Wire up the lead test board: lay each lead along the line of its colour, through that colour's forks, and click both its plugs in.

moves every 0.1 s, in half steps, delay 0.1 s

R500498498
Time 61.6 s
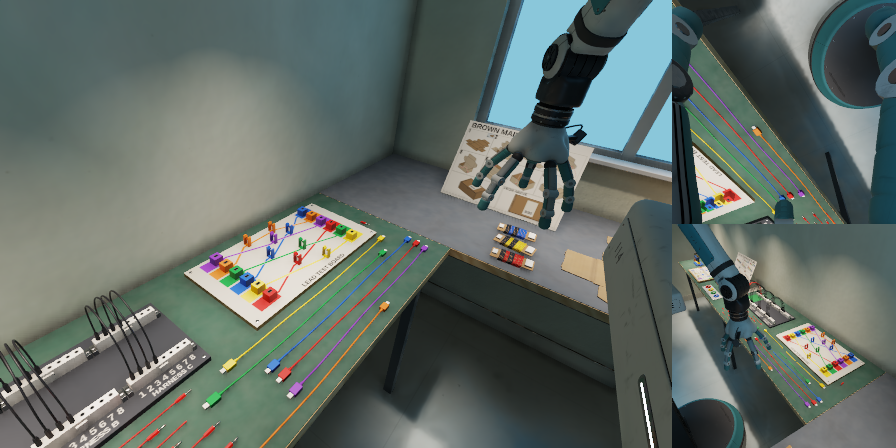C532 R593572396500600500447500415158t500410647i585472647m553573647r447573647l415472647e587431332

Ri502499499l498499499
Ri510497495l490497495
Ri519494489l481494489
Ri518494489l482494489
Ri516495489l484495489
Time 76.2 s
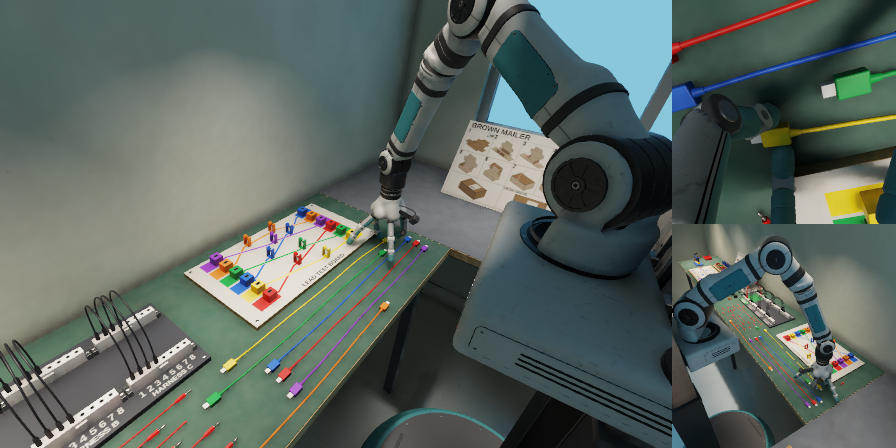C532 R545646460504600498405504531087t500482647i612464629m568594630r487515646l388464629e560493416

R502500500500502500500r498503502
R498498500500520500500r501501502
R496498498500534500500r503499501
R498500498500524500500r505499501
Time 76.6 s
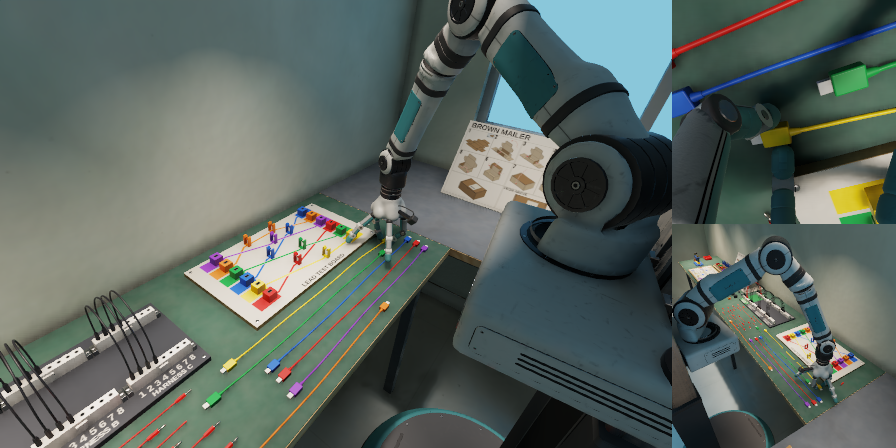C532 R544646460503600497409504540086t500482647i612464629m568594630r488515647l388464629e560493416

R500502498r505499500
R500502498500502500500r504500499
Rm501503498r501501499
Rr497504500
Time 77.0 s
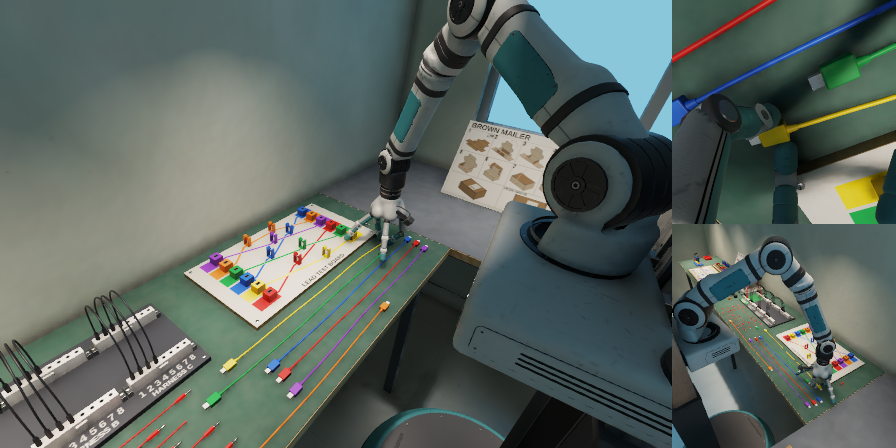C532 R544646460503600497412504547084t500482647i612464629m568594630r493513646l388464629e560493416

Rm501503498r495503500
Rt500502500m500499500r497498501
Rr500493500
Rm500499501r500493500
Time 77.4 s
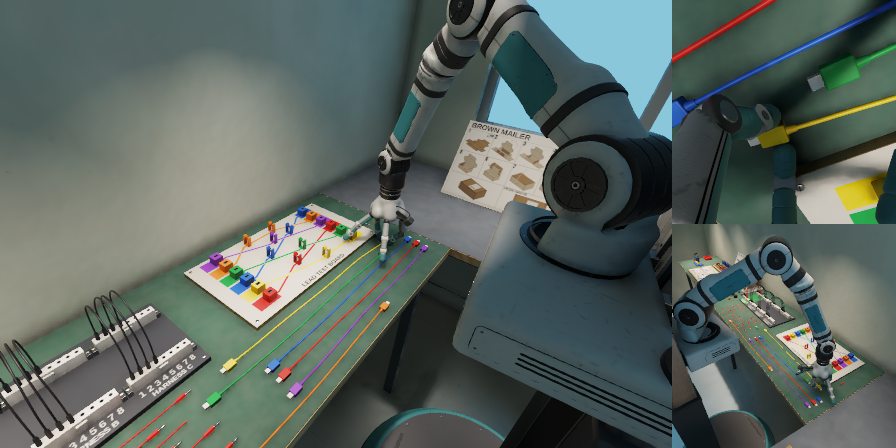C532 R544646460503600497412504547085t500483647i612464629m569596629r490514646l388464629e560494417

Rr500494500
Rt500502499r502495499
Rt500503499r503496499
Rt500505498r504496499
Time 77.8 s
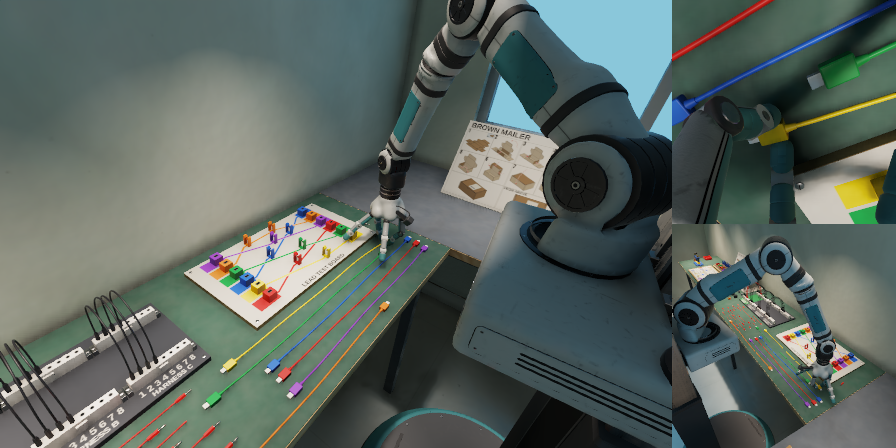C532 R544646460503600497412504547083t500482647i612464629m570596629r491510647l388464629e560493416

Rt500506498r505497499
Rt500507497r506497499
Rt500507496r507498497
Rt500508496
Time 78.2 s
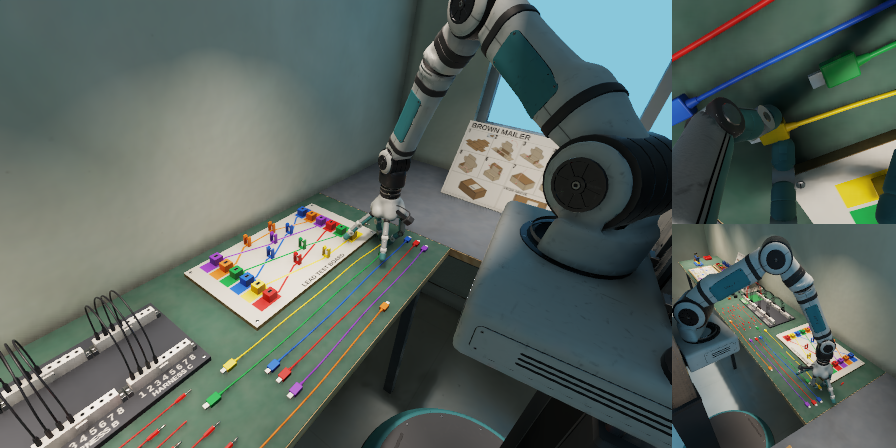C532 R544645460503600497412504547082t500483647i612464629m570596629r493510648l388464629e560493416

Rt500507496r505498497
Rr502497497
Rt500504497r499495497
R500500496t500503499r497493497
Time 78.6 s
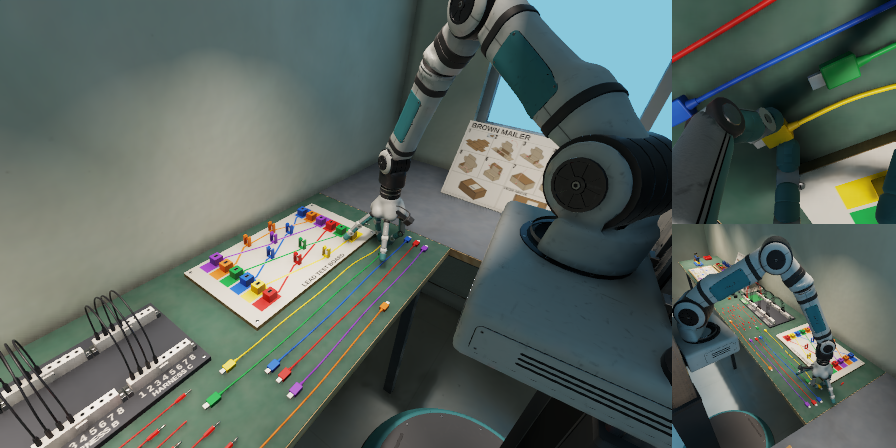C532 R544646460503600497412504547082t500485646i612464629m570596629r495512647l388464629e560493416

R500496498t500501500r496491497
R502492498t500500501r497490497
R502486498
R502482498
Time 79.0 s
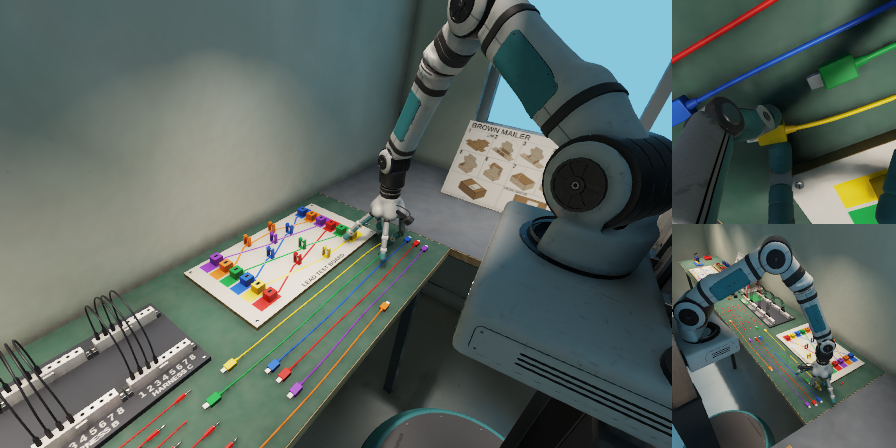C532 R544645460503600497412504547084t500483647i612464629m570596629r489509646l388464629e560493416

R500476500
R500468498
R500462498
R502460498
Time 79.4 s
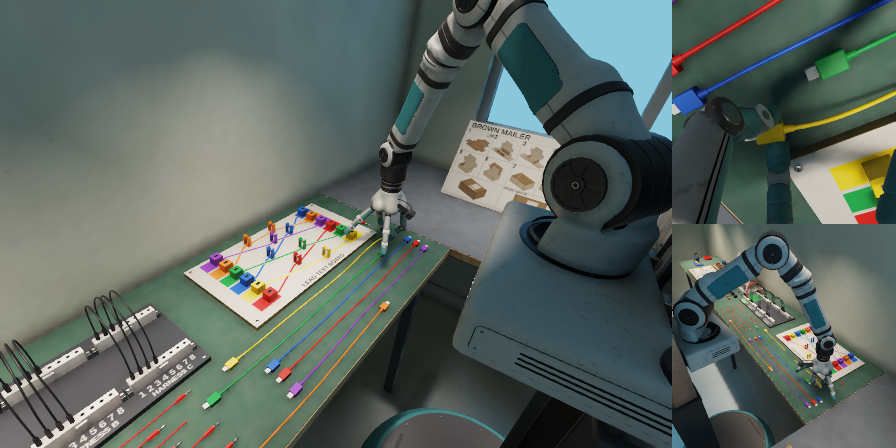C532 R544639460503600497412504547084t500482648i612464629m570596629r489508646l388464629e561489414

R502464498
R502478498
R500492500
hold
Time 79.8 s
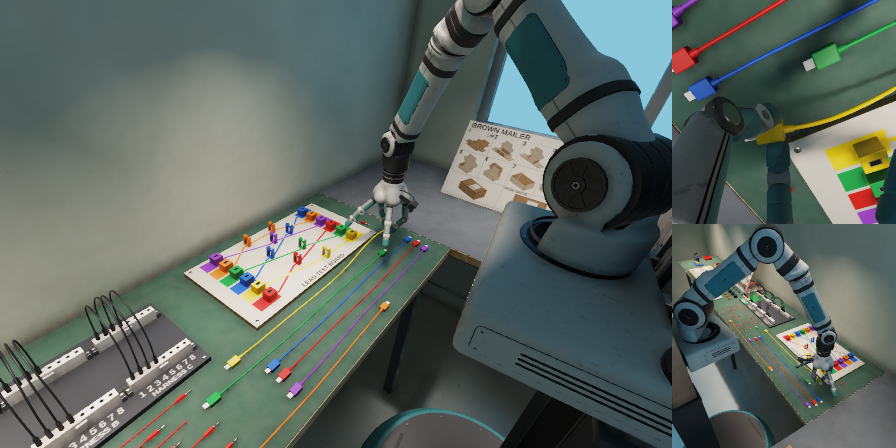C532 R544633460503600497412504547084t500482648i612464629m570596629r489508646l388464629e562485411

hold
hold
R504474500500496502500
R502450502502492502500
